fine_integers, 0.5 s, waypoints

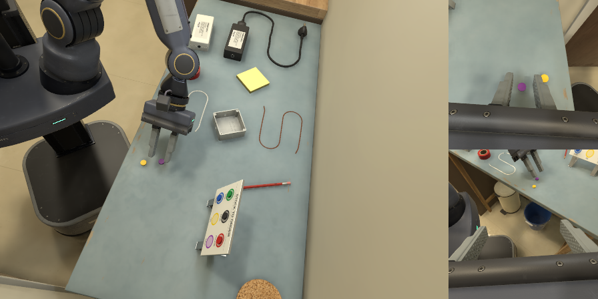R 377 -58 202, 0 77 -64, 100 -1 -1, 110. L 441 254 41, 45 -49 -75, -74 -67 0, 30. Camera 769 166 656, -38 33 -86, 50 86 11
37685,-5814,20237,-17128,-16834,-7890,11000,44127,25418,4062,24649,-10921,9343,3001

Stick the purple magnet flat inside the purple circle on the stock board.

37663,-5818,20238,-17123,-16840,-7904,11000,44101,25415,1500,24644,-10950,9322,3001
